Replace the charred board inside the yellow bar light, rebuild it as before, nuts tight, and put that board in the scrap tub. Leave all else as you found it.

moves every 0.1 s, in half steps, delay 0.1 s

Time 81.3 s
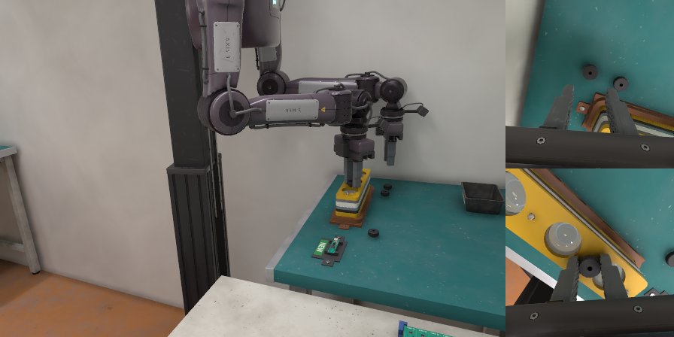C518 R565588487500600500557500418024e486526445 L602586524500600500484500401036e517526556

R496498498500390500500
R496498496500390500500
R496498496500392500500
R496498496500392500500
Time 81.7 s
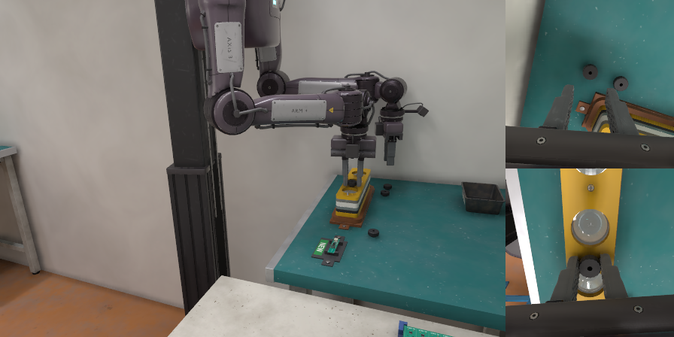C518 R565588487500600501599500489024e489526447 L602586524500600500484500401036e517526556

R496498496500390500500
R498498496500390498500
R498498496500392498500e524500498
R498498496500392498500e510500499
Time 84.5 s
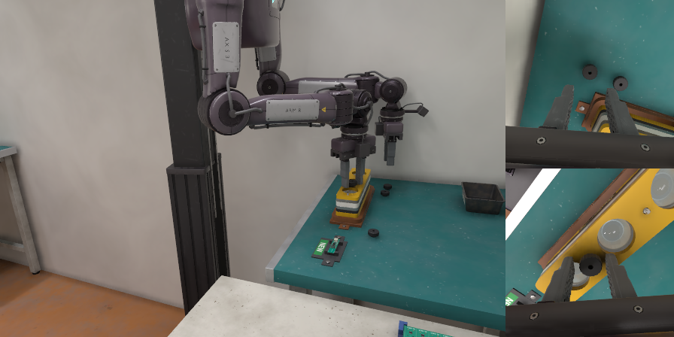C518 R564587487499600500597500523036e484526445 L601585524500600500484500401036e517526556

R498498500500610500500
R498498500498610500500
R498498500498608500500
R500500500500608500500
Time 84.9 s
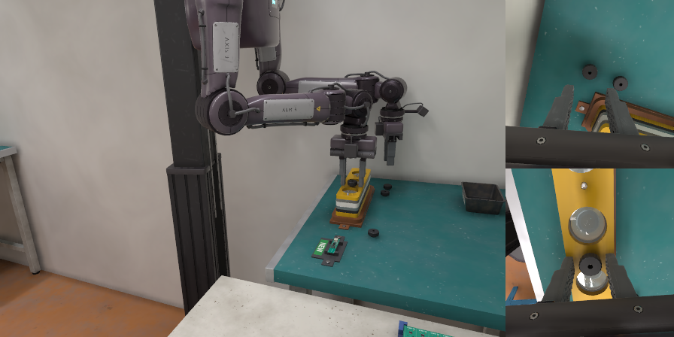C518 R564587487500600500581500442036e484526445 L601585524500600500484500401036e517526556

R500500500500610500500
R498498500498608500500
R498498500498608500500e519502510
R498500500500610500500
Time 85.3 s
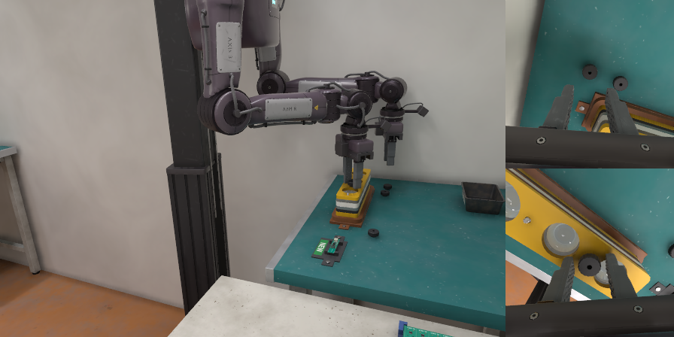C518 R565587487500600500510500401036e487526446 L601585524500600500484500401036e517526556

R498498500500610500500
R498498500500608500500
R498500498500608500500
R498500500498608500500
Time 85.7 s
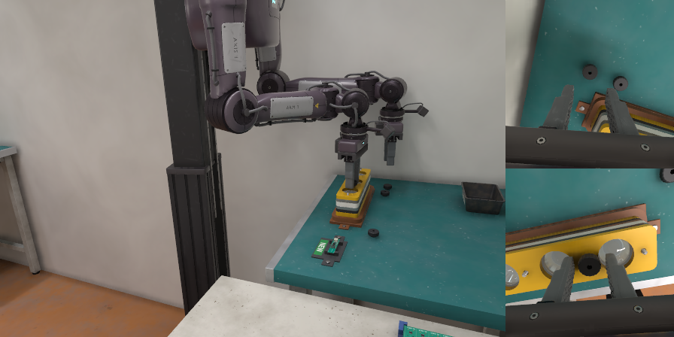C518 R564587487500600501432500427036e490526450 L601585524500600500484500401036e517526556

R498498500498608500500e519500512
R498498498500610500500e508500505
R498498500500610500500e502500502
R498498500500610500500e502500500
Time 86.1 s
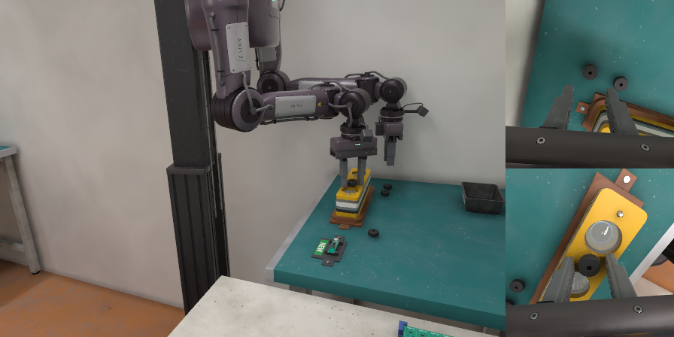C518 R564587487500600500400500503036e492526452 L602586524500600500484500401036e517526556

R498500498500610500500e502500502
R498500498500610500500e502500502
R498498500500610500500e500500502
R498498500500602500479e502500502
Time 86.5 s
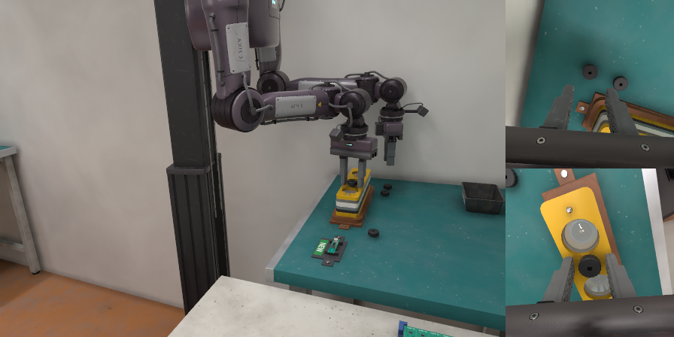C518 R565588487500600500436500577036e492526452 L601585524500600500484500401036e517526556

R498498500500562500500
R498498500500522500500
hold
hold
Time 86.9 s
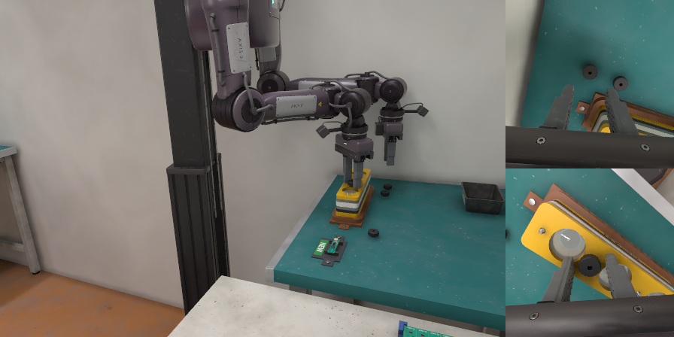C518 R564587487500600500471500596025e493526452 L601585524500600500484500401036e517526556

hold
hold
hold
R498500500500452500500
R498500500500406500500
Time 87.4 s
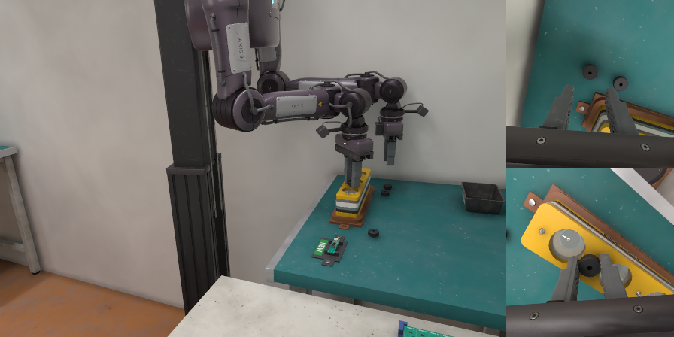C518 R565587487500600500456500590023e492526451 L601585524500600500484500401036e517526556

R498500500500392498500
R496500500500390498500
R496500500500390500500
R496500500500390500500
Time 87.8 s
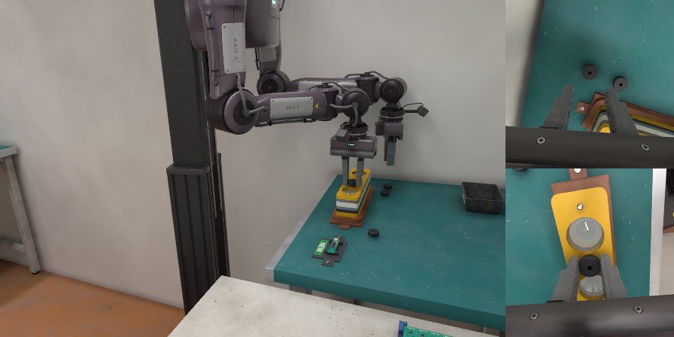C518 R565587487500600500407500537023e489527448 L601586524500600500484500401036e517526556

R496500500500390500500
R496500500500390500500
R496500500500390500500
R496500500500390500500
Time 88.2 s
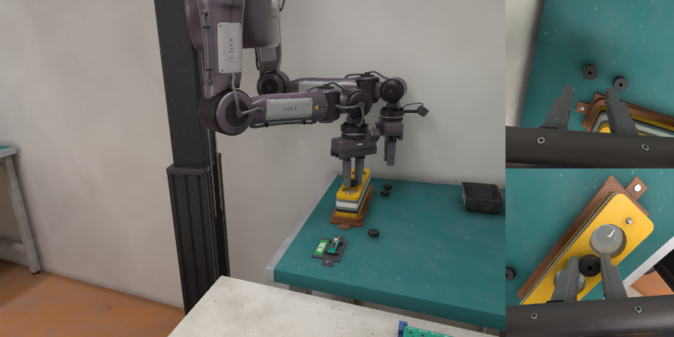C518 R565587487500600500417500445023e486526445 L601585524500600500484500401036e517526556

R496500500500392500500
R496500498500390500500
R496500498500390500500
R496500498500392500500
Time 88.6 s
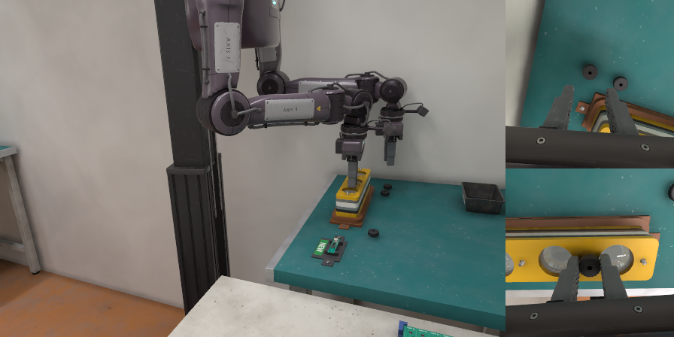C518 R565587487500600500487500401023e485526445 L602586524500600500484500401036e517526556

R496500498500392500500
R496500498500390500500
R496500498500390500500
R496500498500390500500
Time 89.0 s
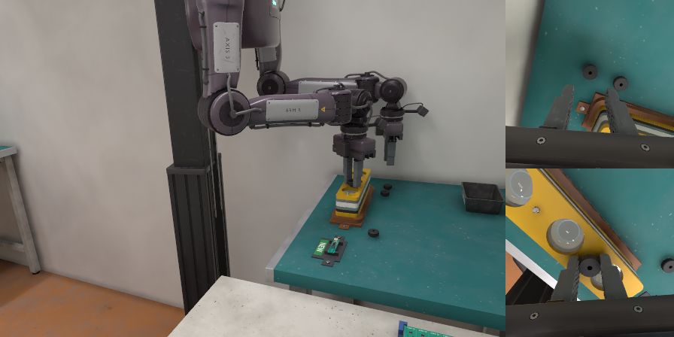C518 R565587487500600500565500424023e485526445 L602586524500600500484500401036e517526556

R496500498500392500500
R496500498500392500500
R496500498500390500500e527500511
R496500498500390500500
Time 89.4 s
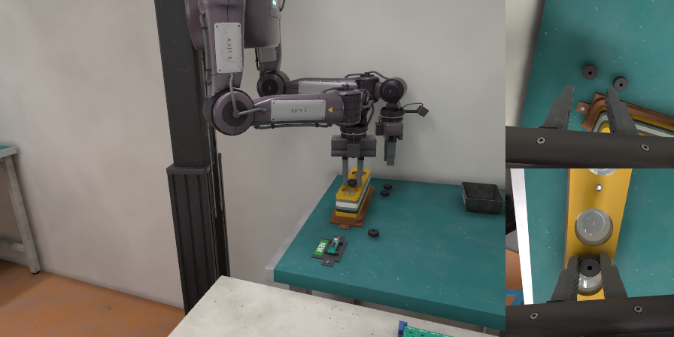C518 R565587487500600500600500499023e489527447 L601586524500600500484500401036e517526556

R496500498500390500500
R498500498500390500500
R498500498498392500500e522498500
R498500498498392500500e508498499
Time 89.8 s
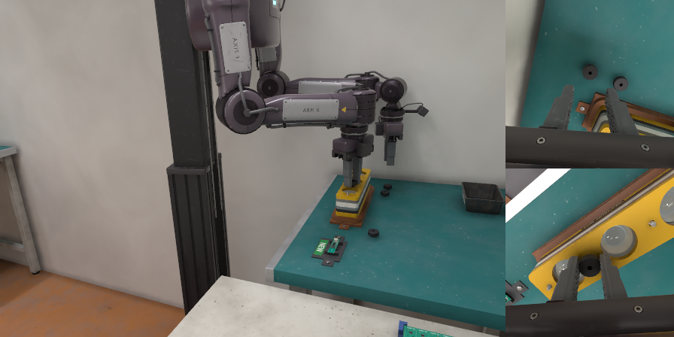C518 R564587487500600500567500575023e494526448 L601585524500600500484500401036e517526556

R498500498500390500500e504500500
R498500498500390500500e502500500
R498500498500390500500e502500500
R498500498500390500500e504500500
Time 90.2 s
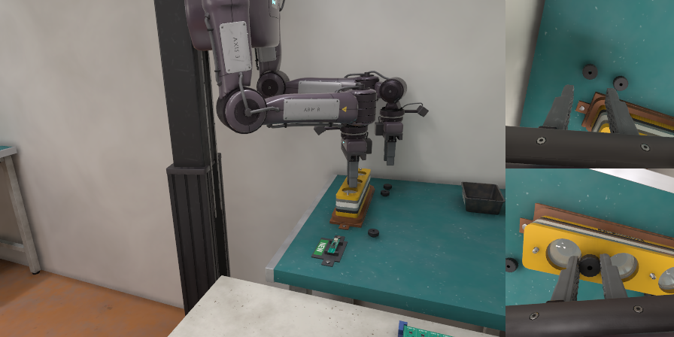C518 R564587487500600500488500599023e494526448 L601585524500600500484500401036e517526556

R498500498500392500500e504500500
R498500498500398500513e506500501
R498500498500436500500
hold
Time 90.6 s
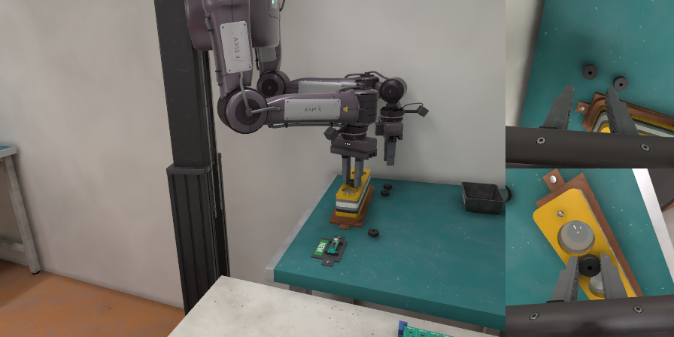C518 R564587487500600500427500568023e495526448 L601586524500600500484500401036e517526556

hold
hold
hold
R498498502500508500500
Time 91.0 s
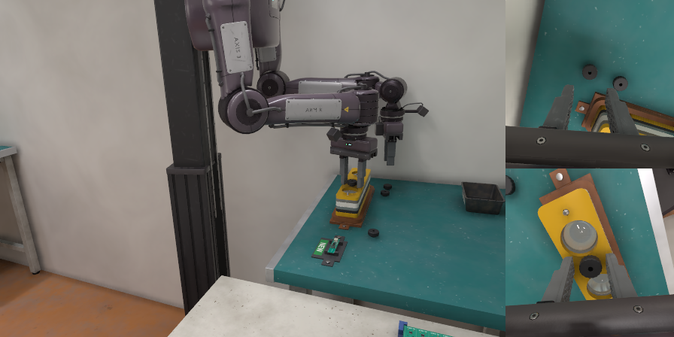C518 R564587486500600500426500568036e495526448 L601585524500600500484500401036e517526556

R498498502500546500500
R498498500500588500500
R498500500500608500500
R498500500500610500500
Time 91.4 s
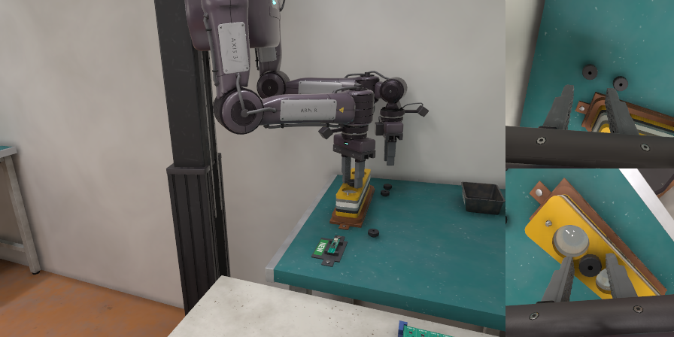C518 R564587487499600500475500597036e491527448 L601585524500600500484500401036e517526556

R498498500500610498500
R498498500498608498500
R498498500498608500500
R498500500500608500500
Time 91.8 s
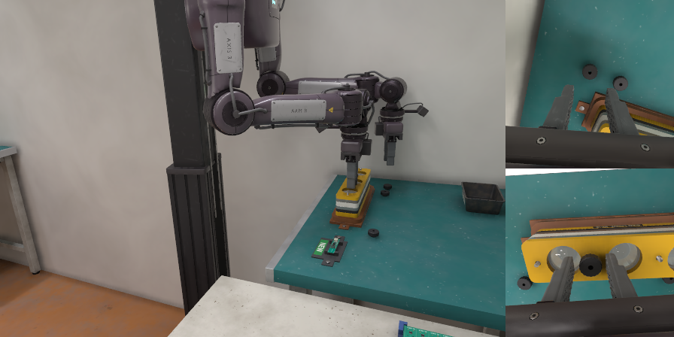C518 R564587487500600500556500583036e487526446 L601585524500600500484500401036e517526556

R498500500500610500500
R498498500500610500500
R498498500500608498500
R498500500498608498500
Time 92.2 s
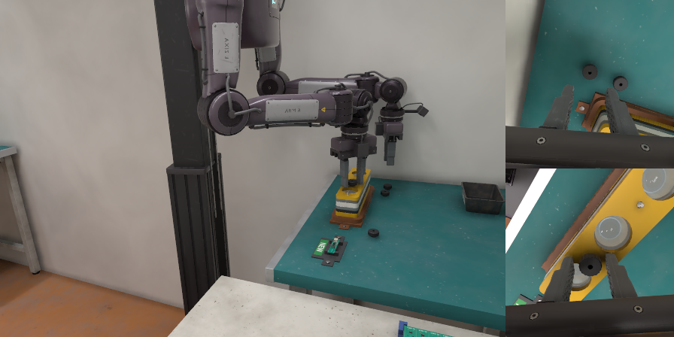C518 R564587487500600501599500512036e484526445 L601585524500600500484500401036e517526556

R498500500500610500500
R498498500500610500500
R498498500500608500500
R500500500500608500500
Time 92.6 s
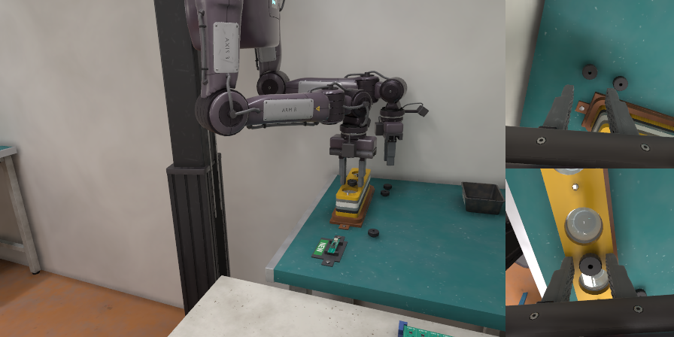C518 R564587487500600500575500434036e484526445 L601585524500600500484500401036e517526556

R498500500500610500500
R498498500500610500500
R500498500500610500500
R500498500500608500500e523500514
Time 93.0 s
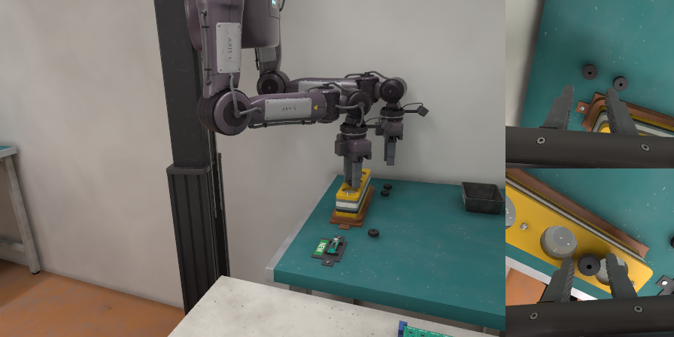C518 R565587487500600500499500400036e486526446 L601585524500600500484500401036e517526556

R498500500500608500500
R498500500500610500500
R498498498500610502500
R498498498500608502500
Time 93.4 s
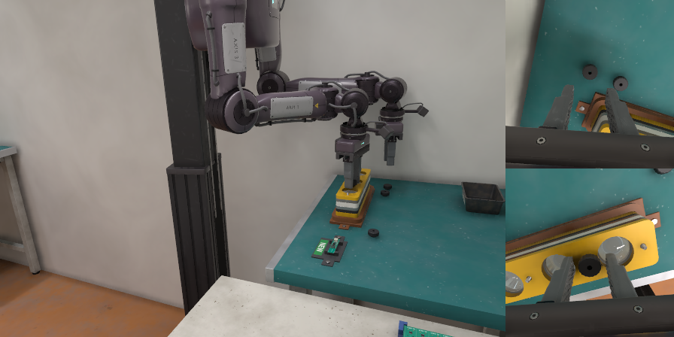C518 R565587487500600501424500435036e490526450 L601585524500600500484500401036e517526556

R498500500498608500500e517498514
R498500500498608500500e510500505
R496498500500610500500e504500502
R496498500500610500500e502500502
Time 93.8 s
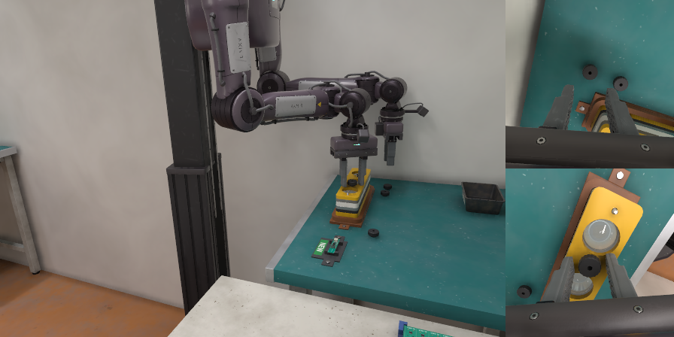C518 R564587487500600500401500514036e492526451 L601586524500600500484500401036e517526556

R498498500500610500500e502500502
R498498500500610500500e502500502
R498498500500610500500e500500500
R498500500500602500479e500500502
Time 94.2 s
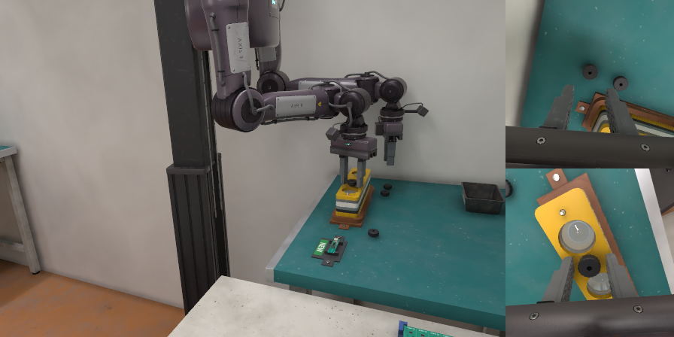C518 R564587487500600500445500583036e492526451 L601585524500600500484500401036e517526556

R498500498500562500500
R498498500500520500500
hold
hold
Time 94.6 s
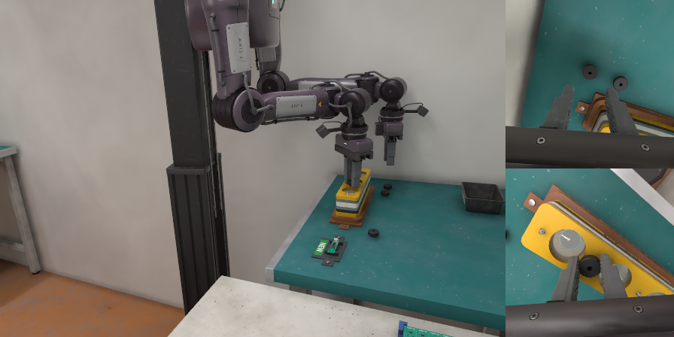C518 R564587487500600500470500595023e493526452 L601585524500600500484500401036e517526556

hold
R498498500500500500491
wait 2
R498498500500452498500
R498498500500406498500
R498498498500392500500
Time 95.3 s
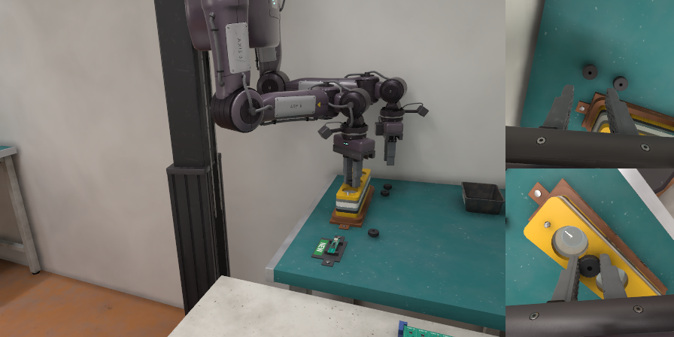C518 R564587487500600500439500579023e491527450 L601585524500600500484500401036e517526556

R498498498500390500500
R498498500500390498500
R498498500500390500500
R498498500500390500500
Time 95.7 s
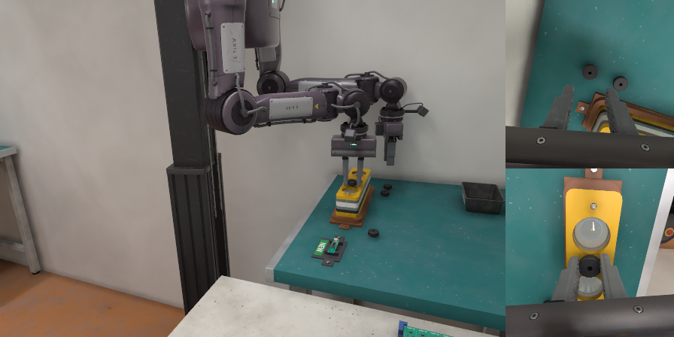C518 R565587487500600500401500516022e488527447 L601585524500600500484500401036e517526556

R496498500500390500500
R496498500500392500500
R496498500500392500500
R496498500502392500500
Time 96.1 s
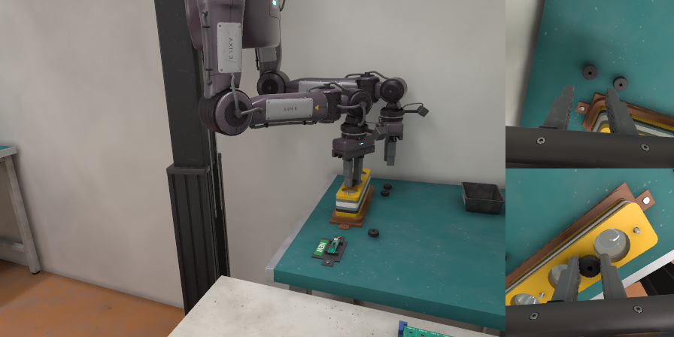C518 R565587487500600500430500429022e485526445 L602586524500600500484500401036e517526556

R496498498502392500500
R496498498500390500500
R496498498500390500500
R496498500500390500500
